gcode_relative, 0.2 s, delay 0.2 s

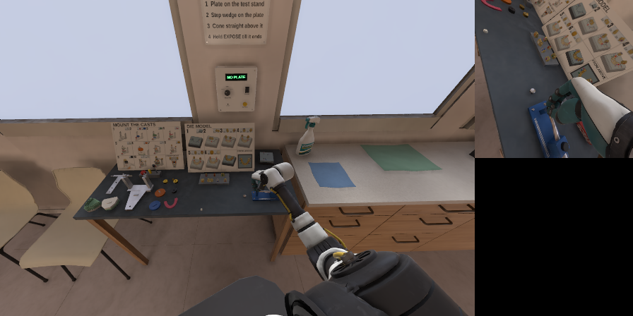R 490 -357 68, 0 0 -100, 96 26 0, 0, tips 15 39 124, 24 52 125, 6 56 125, -10 41 60, -21 41 55. Base. Head -26 41. Camera 67 -41 729, 68 -32 -65, -43 -90 0

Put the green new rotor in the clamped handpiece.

G91 G1 X-1.0 Y0.1 Z2.6
